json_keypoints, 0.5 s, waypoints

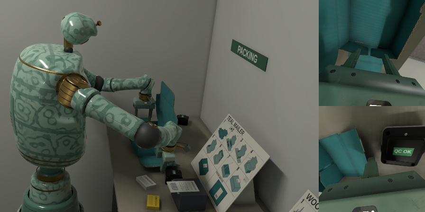R 471 -181 24, 1 24 -97, -8 -97 -24, 0. L 494 234 85, -1 0 -100, -100 6 1, 65. Base. Camera -110 -1577 869, 34 88 -34, 94 -32 10
{"right": {"points": [469.8, -209.9, 140.6, 472.2, -171.6, 26.5, 470.6, -191.0, 21.7]}, "left": {"points": [495.2, 234.7, 205.4, 451.2, 237.0, 86.0, 536.2, 231.8, 84.9]}, "base": [0.0, 0.0, 0.000]}

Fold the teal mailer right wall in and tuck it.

{"right": {"points": [472.7, -183.8, 197.6, 477.2, -120.1, 95.5, 475.8, -137.9, 86.4]}, "left": {"points": [496.0, 233.5, 199.0, 452.2, 236.3, 79.4, 537.4, 230.6, 78.6]}, "base": [-0.1, 0.1, 0.000]}
